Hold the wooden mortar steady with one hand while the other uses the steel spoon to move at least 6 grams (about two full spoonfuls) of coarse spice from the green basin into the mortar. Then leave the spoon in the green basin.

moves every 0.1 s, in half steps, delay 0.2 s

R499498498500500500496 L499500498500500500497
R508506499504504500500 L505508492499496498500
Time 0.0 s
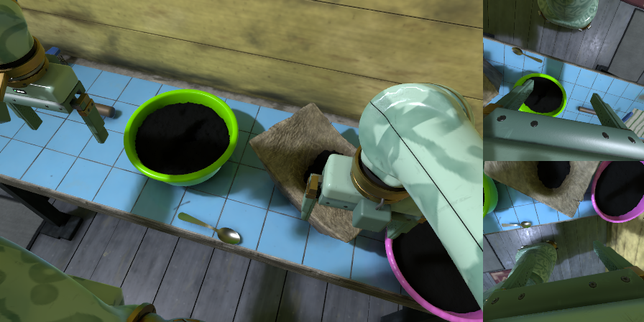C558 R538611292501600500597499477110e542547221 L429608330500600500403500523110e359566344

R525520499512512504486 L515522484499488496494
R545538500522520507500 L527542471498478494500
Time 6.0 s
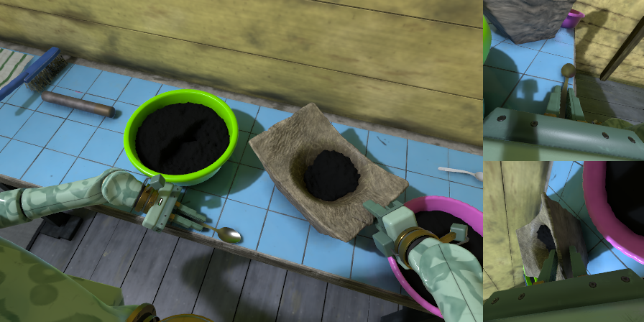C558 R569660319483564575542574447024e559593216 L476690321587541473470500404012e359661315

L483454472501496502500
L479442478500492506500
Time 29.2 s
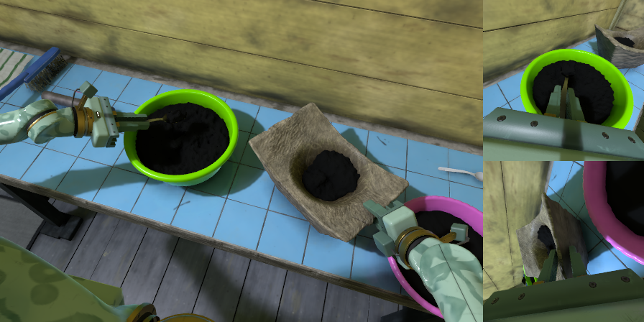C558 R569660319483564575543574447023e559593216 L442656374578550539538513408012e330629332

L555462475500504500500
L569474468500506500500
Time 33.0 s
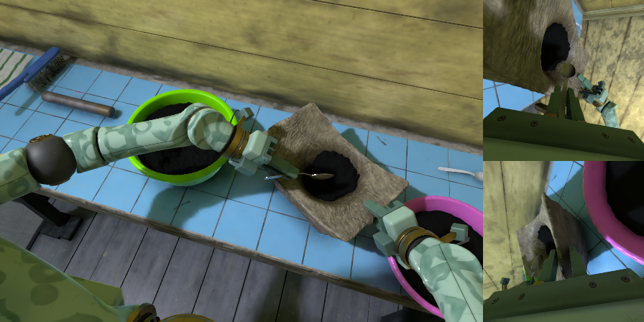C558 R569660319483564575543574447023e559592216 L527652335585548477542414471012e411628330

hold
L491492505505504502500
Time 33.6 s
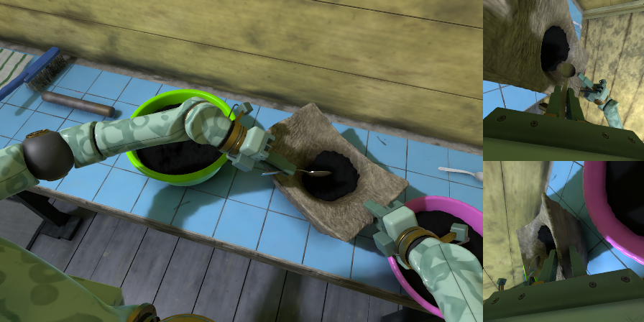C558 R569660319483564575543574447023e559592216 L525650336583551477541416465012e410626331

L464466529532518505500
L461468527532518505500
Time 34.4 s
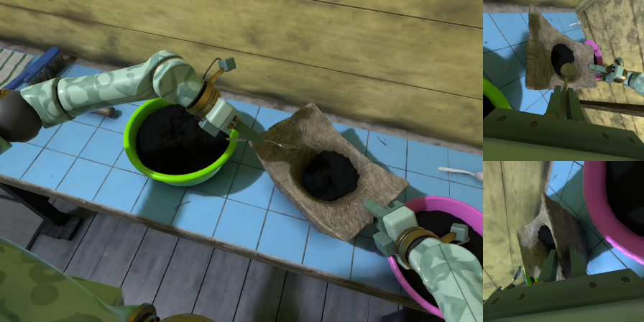C558 R569660319483563575542574447023e559593216 L507640350574565483529446421012e398612343

L444498532530522501500
L444498532530520501500
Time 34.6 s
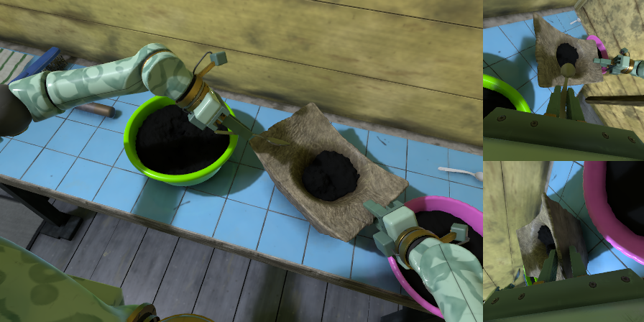C558 R569660319483563575542574447023e559593216 L501640353572568484522456413012e393611345

L444500532530520501500
L442504532530522501500
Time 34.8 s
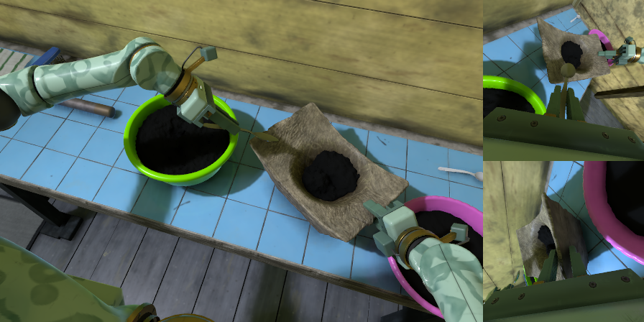C558 R569660319483563575542574447023e559593216 L494640358570570487513469406012e385609348

L437510536530522500500
L432522540529522498500
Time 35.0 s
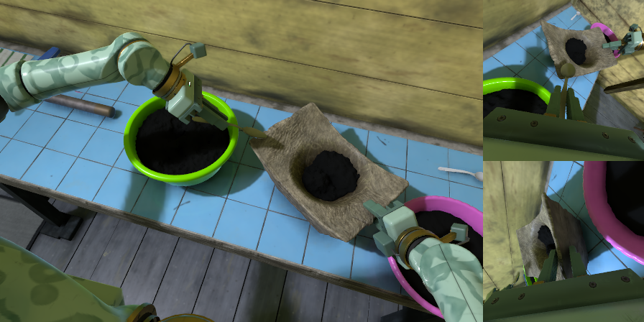C558 R569660319483563575542574447023e559593216 L487640361569572490505481402012e380608349

L426534542528524496500
L424544543526524495500
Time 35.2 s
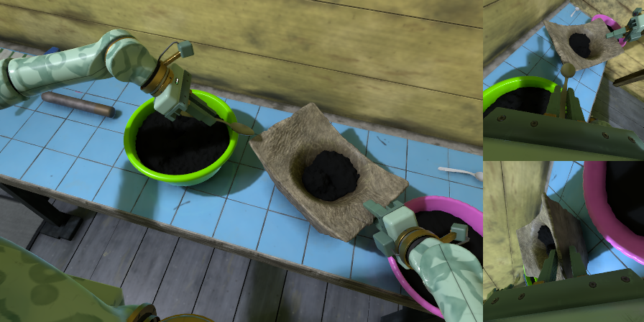C558 R569660319483563575542574447023e559593216 L480643366569572492497492400012e373609349

L424550543523522493500
L442558534519516489500
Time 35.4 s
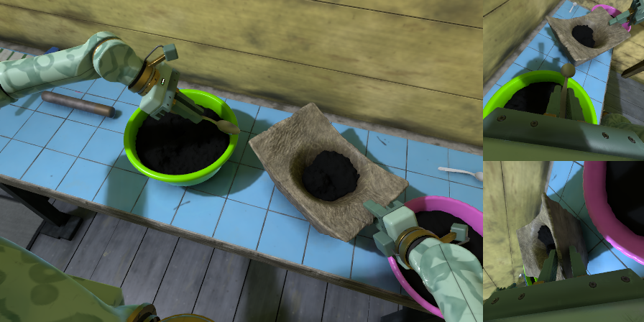C558 R569660319483563575542574447023e559593216 L474646370570571493490500401012e370610349

L463566522512512487500
L485570510504506483500
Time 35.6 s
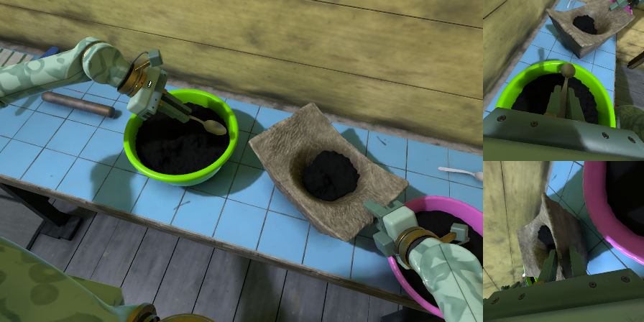C558 R569660319483563575543574447023e559593216 L465654375572569493481510402012e360616347

L499564503500502483500
L504552500499500485500
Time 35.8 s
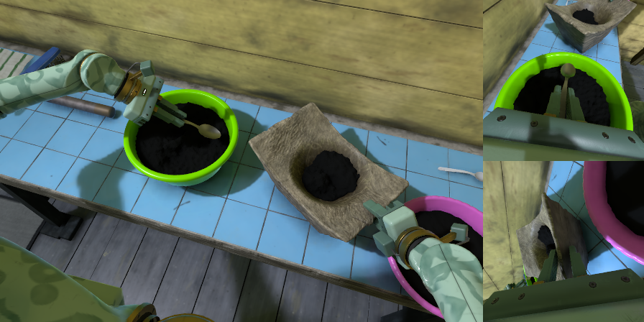C558 R569660319483563575543574447023e559593216 L463659376575566492479513403012e359619346

L504540499498500490500
L503532497500500494500
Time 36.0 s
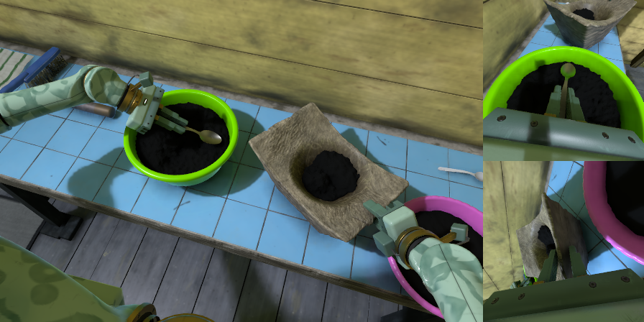C558 R569660319483563575543574447023e559592216 L464668376580560492480513403012e359628343

L503526497498498494500
L502514499
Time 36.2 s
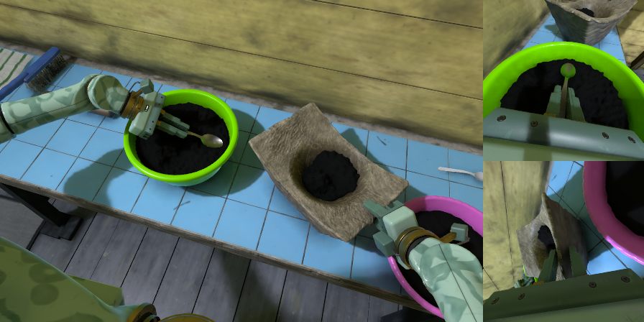C558 R569660319483563575543574447023e559592216 L464671376581558491480514403012e359631342

L500504500500500500500
hold
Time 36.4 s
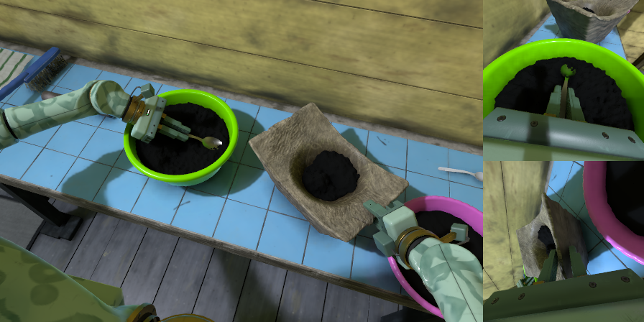C558 R569660319483564575543574447023e559592216 L464673376582557491481513403012e360632341

hold
R496496501501500502517 L498500501500500500510
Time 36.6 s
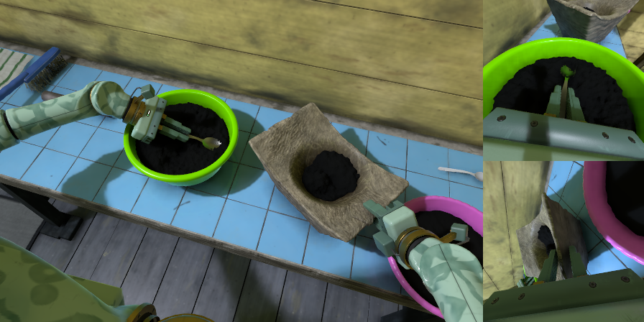C558 R569660319483564575543574447023e559592216 L464673376582557491481513403012e360633341

R498496501
R499498498503500501523 L499498498500500500518
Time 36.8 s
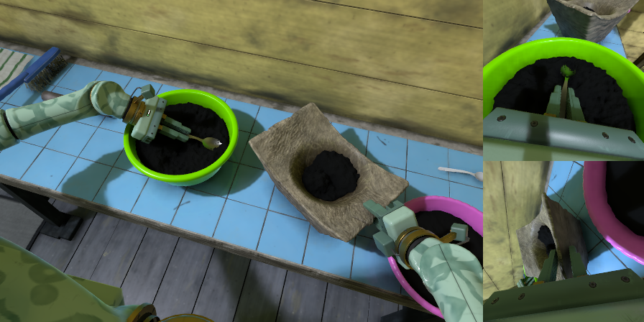C558 R569660319483564575542574447023e559592216 L464673376582557491481513403012e360633341

L499498498
R500496496500500500505 L500496500500500500504
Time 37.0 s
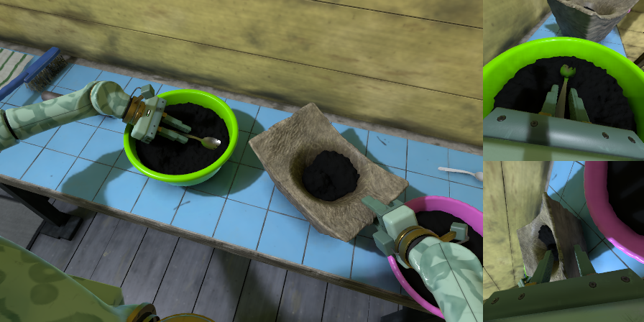C558 R568660319483563576542574448051e559593216 L464674376582557491481513403032e360633341

R501488487 L498480501
R505478474500500500506 L496458500502500499512
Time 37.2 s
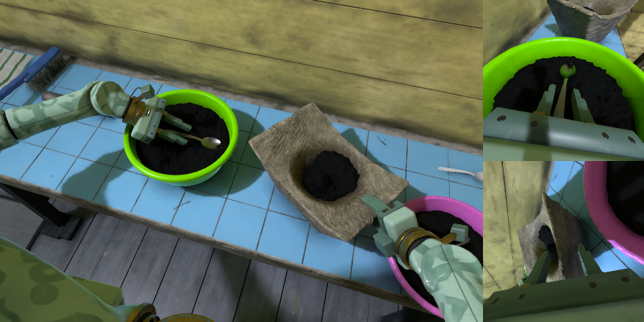C558 R569660319483563576542574448056e559593216 L464673376582557491480513403036e360633341

R508466465 L487438499
R509456460 L475426501500500500516
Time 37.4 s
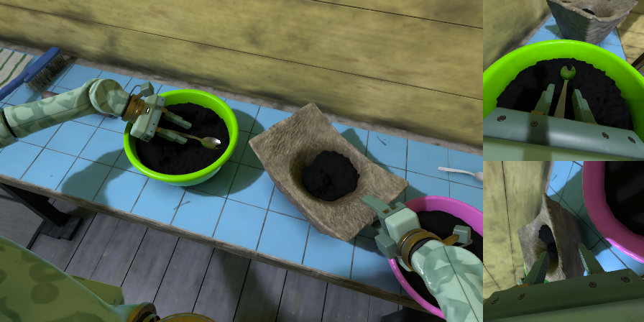C558 R569658316483563576542574448062e558591213 L464669376582557492481514403047e358631342

R509448460 L465418503
R509442462500498500503 L460414502500500500506
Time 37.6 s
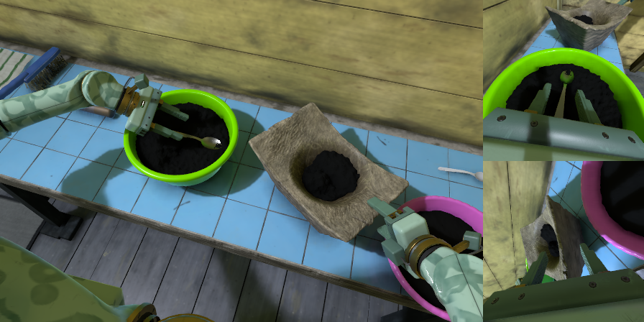C558 R570653312483563576542574448062e555589209 L461661377582557492481514403063e355627343

R508452471 L467430502
R504466482 L477452502
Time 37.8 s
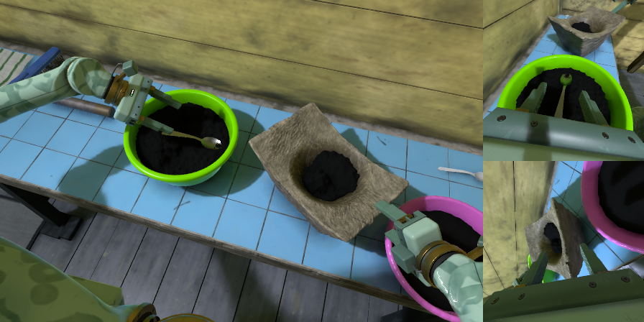C558 R571647307483563576542574448065e553587205 L457652377582557492481514403069e350622344

R501482491 L490478502
L497492499
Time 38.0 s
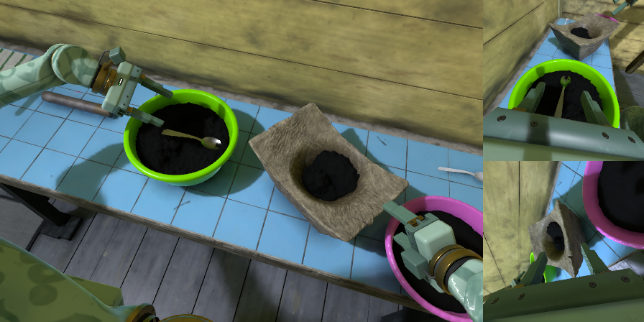C558 R572643305482563576542574448065e551586203 L454647377582557492481514403069e348619344

hold
hold
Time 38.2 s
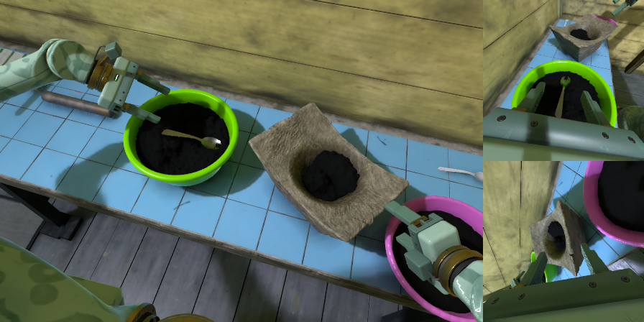C558 R572642305482563576542574448065e551585202 L454646377582557492481513403069e348619344

hold
hold
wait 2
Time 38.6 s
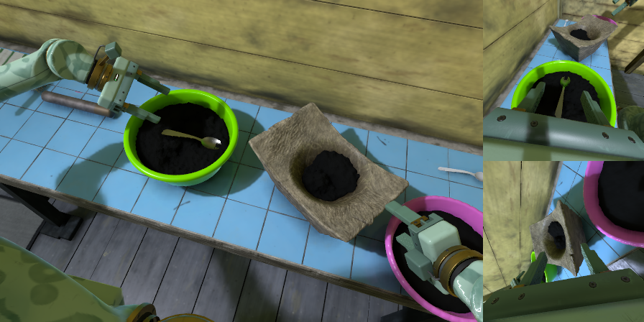C558 R572643305482563576542574448065e551585202 L454646377582557492481514403069e348619344

hold
hold
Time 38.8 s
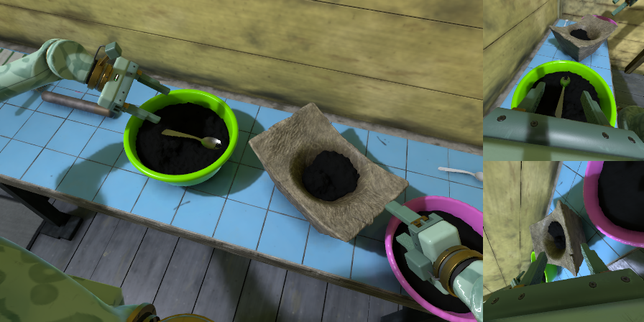C558 R572643305482563576542574448065e551585202 L454646377582557492481514403069e348619344

hold
hold
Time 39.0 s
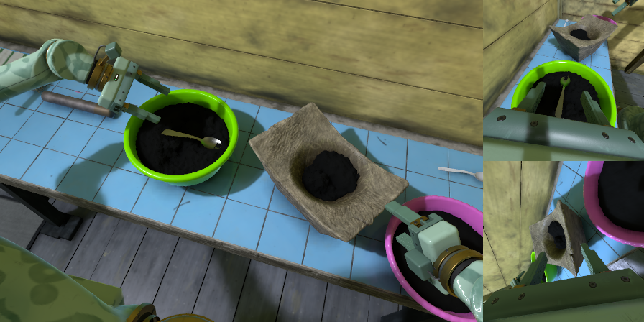C558 R572643305482563576542574448065e551585202 L454646377582557492481514403069e348619344

hold
hold
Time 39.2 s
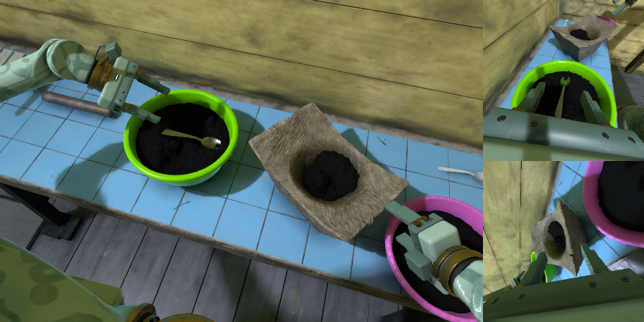C558 R572643305482563576542574448065e551585202 L454646377582557492481514403069e348619344

hold
hold
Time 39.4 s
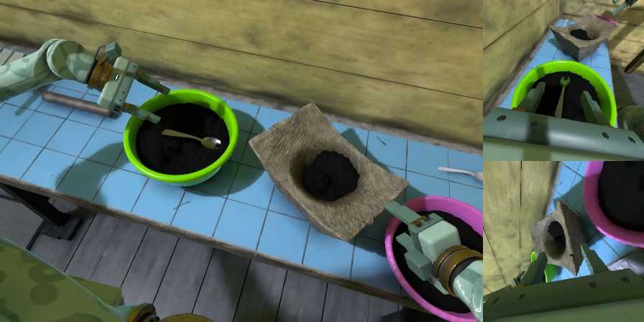C558 R572643305482563576542574448065e551585202 L454646377582557492481514403069e348619344

hold
hold
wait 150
done
